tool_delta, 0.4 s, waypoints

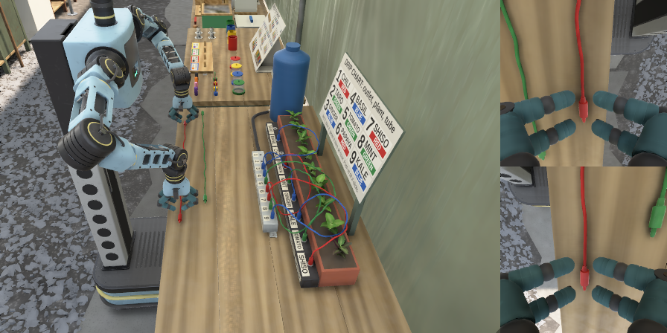R -207 897 867, 0 100 2, 99 0 12, 17, tips 19 -16 109, 19 17 109, -19 17 109, -19 -17 109. L -262 898 1395, 0 100 -2, -100 0 -6, 16, tips 19 17 109, 19 -16 109, -19 -16 109, -19 17 109. Base. Camera 926, 2 63 77, 100 -3 0

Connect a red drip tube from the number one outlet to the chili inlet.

R501500536500500501499t500500500i500500500m500500500r500500500 L506500535500500495501t500500500i500500499m500500499r500499500 B500500500
